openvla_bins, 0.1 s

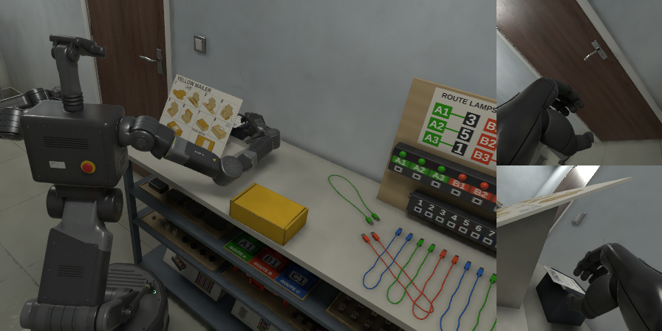R -15 -186 1847, -41 13 90, -25 -97 3, 31, tips 15 25 124, 21 70 125, 4 70 125, -13 71 122, -28 73 109. L -815 -292 1831, 8 39 92, -23 90 -37, 42, tips 15 -19 124, 21 -75 125, 4 -75 125, -12 -76 122, -28 -78 109. Base. Camera 1805, 7 -84 -54

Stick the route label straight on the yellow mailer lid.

122 129 133 135 126 131 38 129 138 125 128 123 126 128 125 126 128 128 128 128 128 128 128 128 128 128 128 128 112 128 128 128 128 128 128 128 128 128 128 128 128 128 128 128 128 128 128
